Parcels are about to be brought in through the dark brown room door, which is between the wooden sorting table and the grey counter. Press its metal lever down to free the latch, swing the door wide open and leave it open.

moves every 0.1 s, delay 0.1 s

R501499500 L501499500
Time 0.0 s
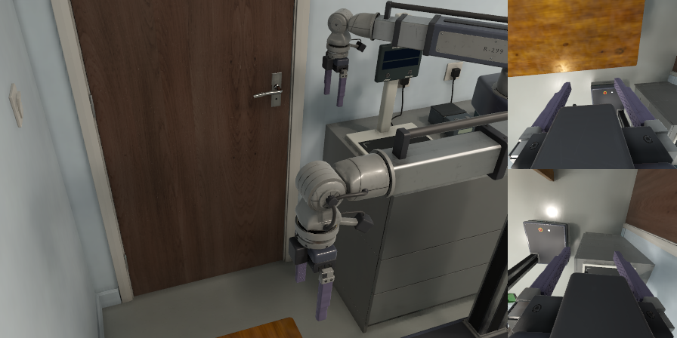C535 R562672595500600500469500595080e584610583 L523672395500600500469500595080e547610403

R501500499 L501500500
R500504499e500505500 L500504500e500505500
R500509499e500510500 L500509499e500510500
R500513500e500515500 L500514499e500515500
R501518500e500518500 L501518499e501518500
R501522500e500521500 L501522500e500521500
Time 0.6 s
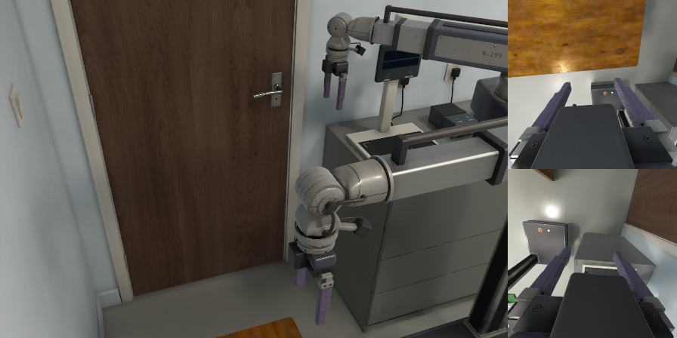C535 R562676595500600500469500595080e584613582 L523676395500600500469500595080e547613403

R501526500e500523500 L501526500e500523500
R500528499e500523500 L500528500e500523500
R500528499e500523500 L500528499e500523500
R501528499e500522500 L501529499e500522500
R501528500e500523500 L501528500e501523500
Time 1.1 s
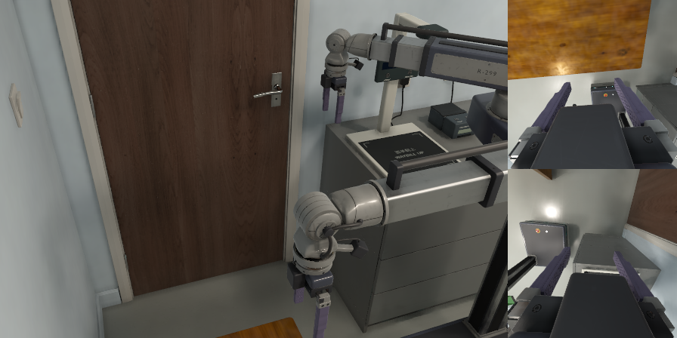C535 R562688595500600500469500595080e584626582 L523688395500600500469500595080e547626403

R501528500e500523500 L501528500e500523500
R500527500e500522500 L500528500e500522500
R500527500e500522500 L500528499e500522500
R501527499e500522500 L501527499e500522500
R501529499e500523500 L501529500e501523500
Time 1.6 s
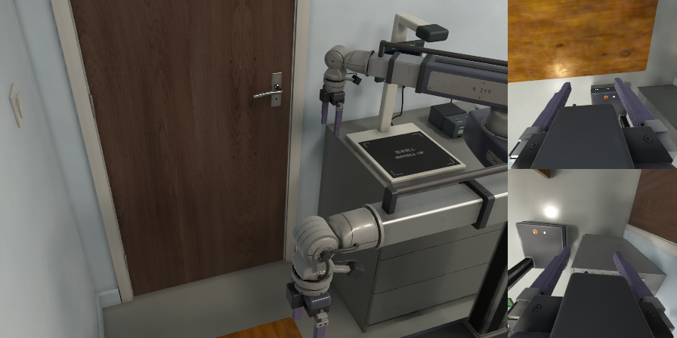C535 R562702595500600500469500595080e584641583 L523702395500600500469500595080e547641403

R501529500e500522500 L501529500e500522500
R500528500e500523500 L500529500e500523500
R500528500e500522500 L500528500e500522500
R500529499e500523500 L501529500e500523500
R501529499e500522500 L501529499e500522500
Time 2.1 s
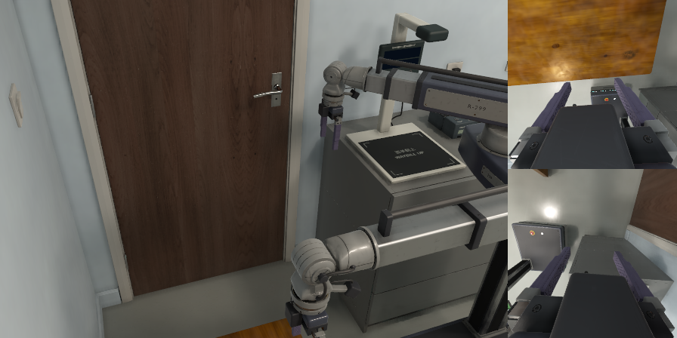C535 R562715595500600500469500595080e584653583 L523715395500600500469500595080e547653403

R501528500e500522500 L501528499e500522500
R501529500e500522500 L500529499e500522500
R500528500e500522500 L500528500e500522500
R500528499e500523500 L500529500e500523500
R500527499e500522500 L501527500e500522500
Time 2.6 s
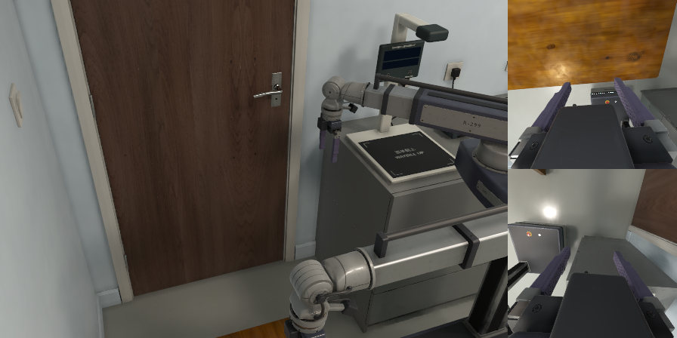C535 R562727595500600500469500595080e584666582 L523727395500600500469500595080e547666403

R501523500e500522500 L501524500e500522500
R501518500e500519500 L501518500e500519500
R501511500e500512500 L500511500e500512500
hold
hold
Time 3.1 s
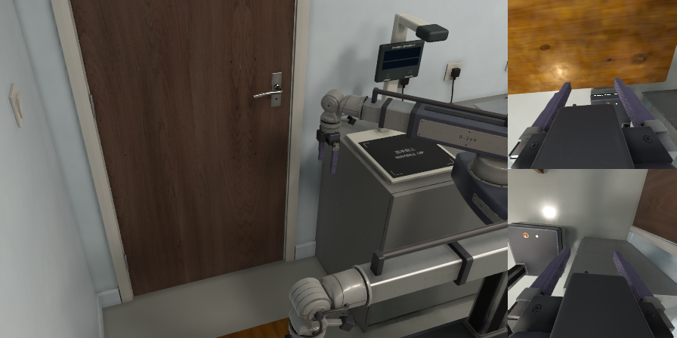C535 R562737595500600500469500595080e584674583 L523736395500600500469500595080e547674403

hold
L501499499
hold
R500499500
R495499509502499503500
R488499520505498506494
R481497533507497510500
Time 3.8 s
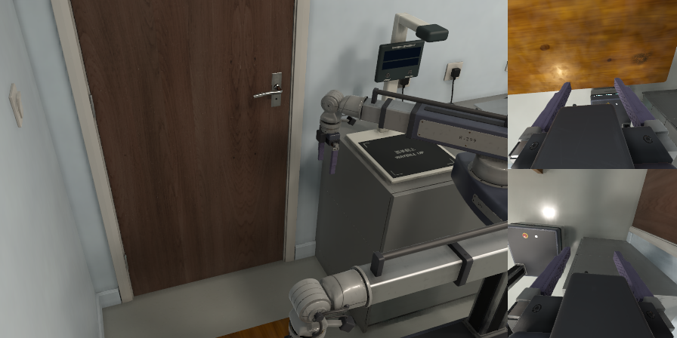C535 R560736597497600502468497595080e584674584 L523736395500600500469500595080e547674403

R475495543509495513490
R472492549511494515500
R471489549511495515486
R471487548511495515500
R471484548511495515496
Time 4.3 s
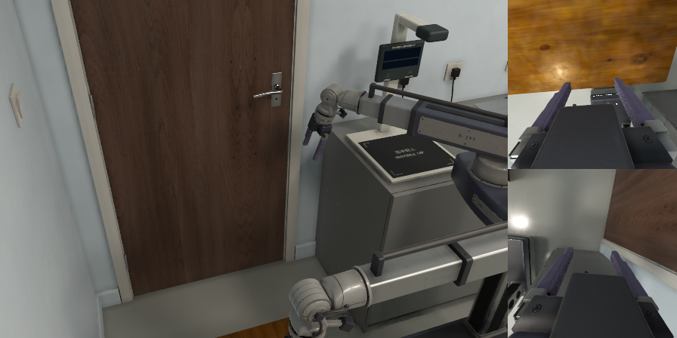C535 R546733621473595517463474589066e584674597 L523736395500600500469500595080e547674402

R472482548512495515500
R472480547511495514495
R473478546511495514500
R473476546511495515496
R473474545510495515500
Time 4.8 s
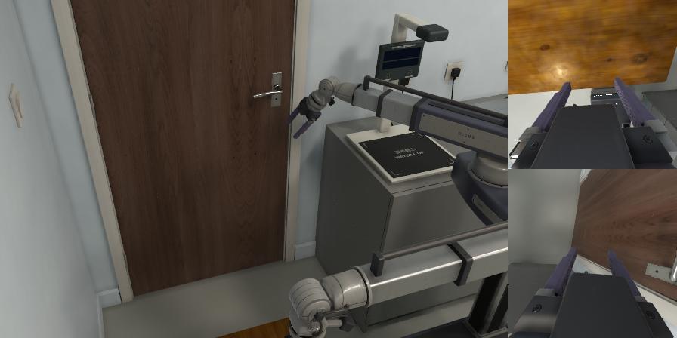C535 R531724646448580531465448578053e583674612 L523736395500600500469500595080e547674403

R474474544510495514496
R473473543509495514500
R473474543508496513495
R473477543505496512500
R472480542501496511500
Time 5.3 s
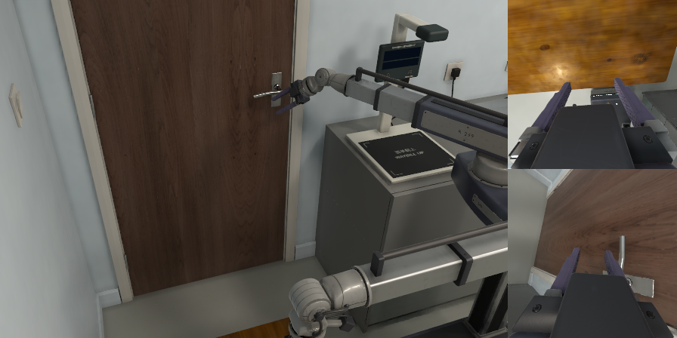C535 R517711670428560536474429566044e578674631 L523736395500600500469500595080e547674403

R475492534494497506500
R479505522488499501500
R484512512485500497500
R490513507486500496500
R494510504488500496500
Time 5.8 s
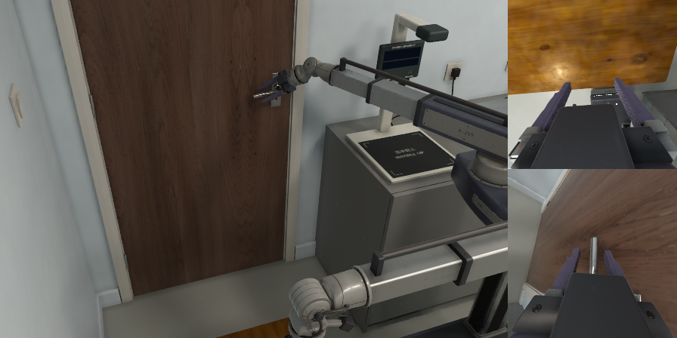C535 R505712683425561524475440576044e568674651 L523736395500600500469500595080e547674403

R496508501490500497500
R498504499494500498500
hold
hold
hold
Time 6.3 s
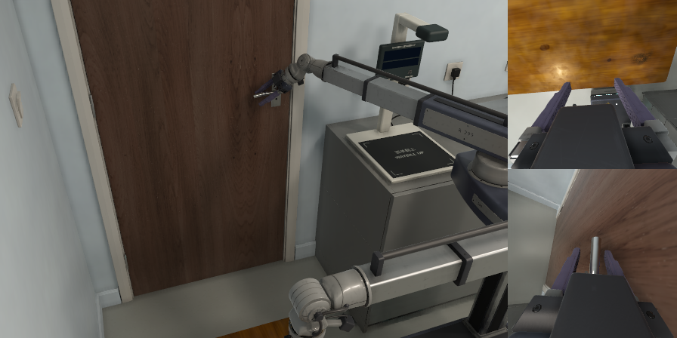C535 R503716684427566516473451583044e566674655 L523736395500600500469500595080e547674403

R500498500
R500498500500500500460
R500498499500500500460
R501498499500500500460
hold
R501498499500500500463
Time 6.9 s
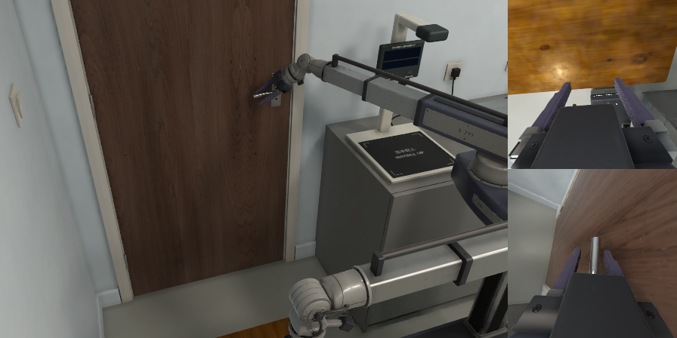C535 R503715684427566516473450583033e566674655 L523736395500600500469500595080e547674403

hold
hold
hold
R501500498502499499500
R502502499506499496500
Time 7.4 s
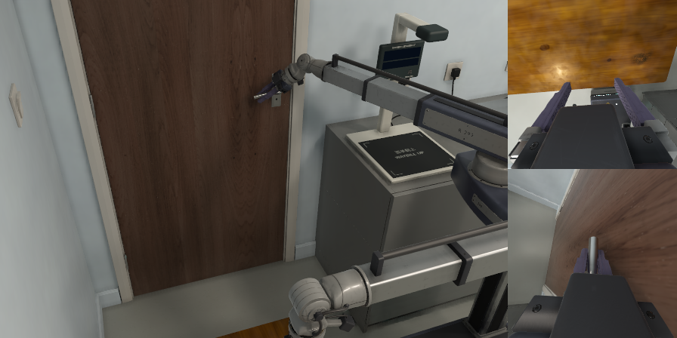C535 R503715685427566516474451583016e566674655 L523736395500600500469500595080e547674403

R503506499509499493500
R503509500511499490500
R504510500512498488500
R505510500512499487500
R506510500511499486500
